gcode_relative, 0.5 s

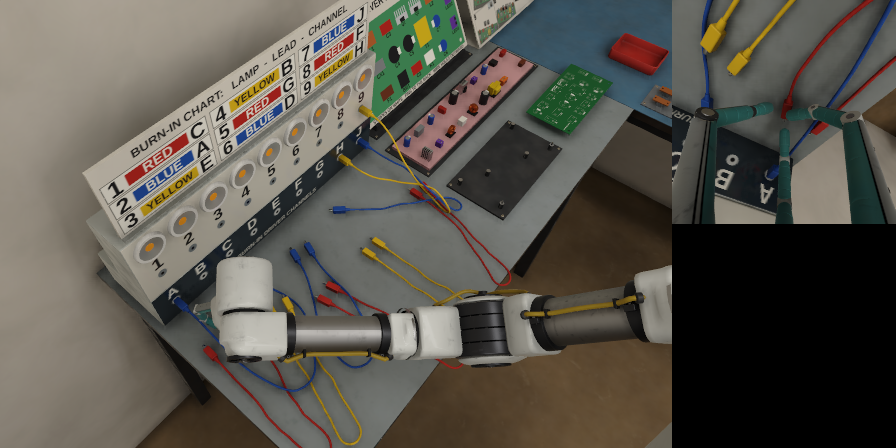R 663 27 20, 32 -4 -95, 12 99 0, 26, tips 0 -23 199, 7 6 193, -23 14 200. Base. Camera 265 264 957, 32 -48 -82, -82 -57 1

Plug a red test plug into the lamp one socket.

G91 G1 X2.3 Y-0.2 Z31.3 A0.0 B0.0 C0.0 S26.2
M100 (thumb) 0.0 4.1 0.0
M100 (index) -15.1 -8.8 -0.9
M100 (middle) 6.0 -2.3 0.1
M100 (base) -0.1 0.0 0.0
